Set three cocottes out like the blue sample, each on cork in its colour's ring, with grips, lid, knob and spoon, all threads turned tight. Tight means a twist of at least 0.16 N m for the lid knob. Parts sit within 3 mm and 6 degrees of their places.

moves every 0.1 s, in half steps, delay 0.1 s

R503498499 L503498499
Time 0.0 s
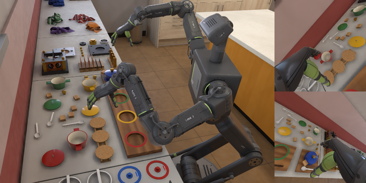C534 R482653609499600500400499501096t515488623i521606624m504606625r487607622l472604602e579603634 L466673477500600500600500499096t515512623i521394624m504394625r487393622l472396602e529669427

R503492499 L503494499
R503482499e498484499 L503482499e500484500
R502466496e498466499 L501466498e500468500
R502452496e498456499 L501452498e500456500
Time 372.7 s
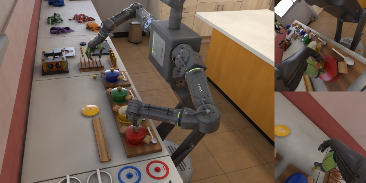C534 R438678610501600500410501457045t515517624i524577625m506577625r490540566l478539560e505620682 L505706477499600500501500400022t515472624i524436625m506434625r490457556l478459551e571647426

R493534530498450499500 Lt500507500i500492500m500492500r500501501l500501501
R491536531497448501500 L502498501t500510500i500490500m500490500r500501502l500501504
R488538532499446502500 L501482498500496500500t500507500m500494500r500502506l500501503
R490538533499444502500 L498466495500490500500i500497500r500501504l501501506
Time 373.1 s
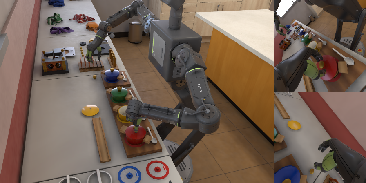C534 R436687616501600500433501426046t515517624i524577625m506578625r490540566l478539560e506618682 L505704477499600500502500400041t515481624i524425625m506424625r490459559l478460554e571646426

R492538529499444502500 L493462486500474500500r500503504l501501504
R492538529499444502500 L488464477500458500500r500502503l501501504
R492540529500442500500 L487466470500448500500r500501503
R493540530500442500500 L485468469500442500500
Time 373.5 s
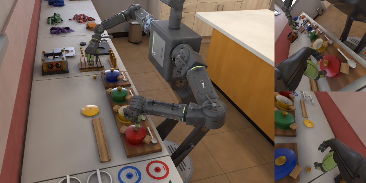C534 R433696623501600500469500405046t515517624i524577625m506578625r490540566l478539560e501627680 L502697472500600499530499404042t515482624i524425625m506424625r490461564l479461559e576637425

R492544529499444502500 L485468469500442500500
R491548531499444502500 L485470469499442502500r500499501
R491552531499446502500 L483470469499442502500
R492556527502452501500 L483472469500442500500r500499501
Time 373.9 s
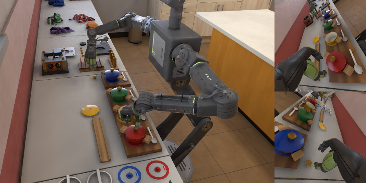C534 R432705629500600499505499400046t515517624i524577625m506578625r490540566l478539560e496637677 L499691466500600499564499423042t515482624i524425625m506424625r490460565l479461560e582627425

R496554518502464501500 L484472471502442501500
R500546511500478500500 L485472469500442500500r500500501
R500526504 L485472469500442500500
R502508501502498501500 L485472469499440502500
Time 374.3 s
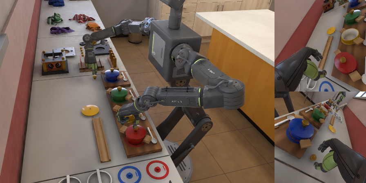C534 R430716633501600499528499404046t515517624i524577625m506578625r490540566l478539560e489648670 L495685459500600499593499462042t515482624i524425625m506424625r490460566l479461560e586617426

L485472469499440502500
L485472469500440500500
L483472469502442501500
L484474471502446501500
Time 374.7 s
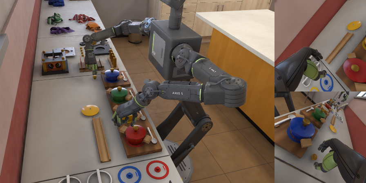C534 R430717633500600500528500404046t515517624i524577625m506578625r490540566l478539560e489648670 L491679452500600500600500506042t515482624i524425625m506424625r490460566l479461560e586617426

L488480477500456500500
L494486484500468500500
L497490492500484500500
hold
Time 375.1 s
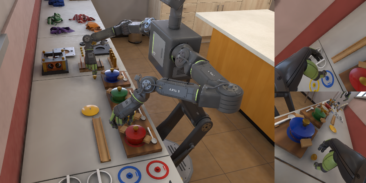C534 R430717633500600500528500404046t515517624i524577625m506578625r490540566l478539560e489648670 L489676448500600500596500529042t515482624i524425625m506424625r490460566l479461560e584622425

hold
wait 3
R499496502 L504500500
hold
hold
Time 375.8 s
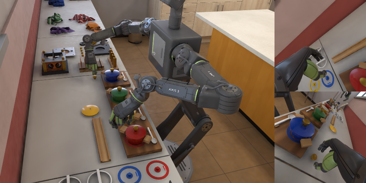C534 R430716633500600500528500404046t515517624i524577625m506578625r490540566l478539560e489648670 L489676448500600500596500530042t515482624i524425625m506424625r490460566l479461560e584622425

hold
R503512499
R505526498
R505534498
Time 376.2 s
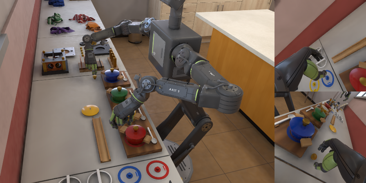C534 R430717633500600500528500404046t515517624i524577625m506578625r490540566l478539560e489649670 L489676448500600500596500530042t515482624i524425625m506424625r490460566l479461560e584622425

R504534500
R504528500
R503520499
hold
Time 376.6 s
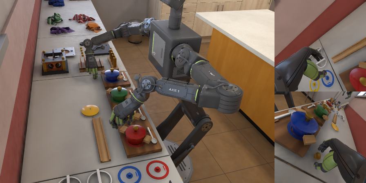C534 R431725633500600500528500404046t515517624i524577625m506578625r490540566l478539560e488653668 L489676448500600500596500530042t515482624i524425625m506424625r490460566l479461560e584622425

hold
R502498501
hold
Rt500506500i500495500m500494500
Rt500512500i500489500m500488500
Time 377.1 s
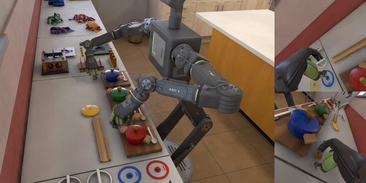C534 R431726632500600500528500404045t515517624i524577625m506577625r490540566l478539560e488653668 L489676448500600500596500530042t515482624i524425625m506424625r490460566l479461560e584622425

Rt500512500i500489500m500488500
Rt500511500i500489500m500487500
Rt500510500i500490500m500494500
Rt501503499i500499500m500498499
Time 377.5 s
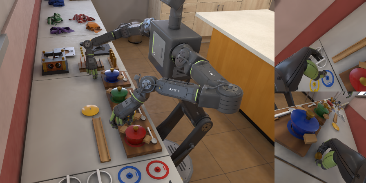C534 R431726632500600500528500404021t514528625i524565626m506563627r490540566l478539560e488653668 L489676448500600500596500530042t515482624i524425625m506424625r490460566l479461560e584622425

Rt502513496i499496498m500495497r500500498l501501498
Rt503523492i498491496m500490495r500500497
Rt503525491i498488496m500489495r500500497l501500497
Rt503525491i498485496m499487495r500500497l501500497
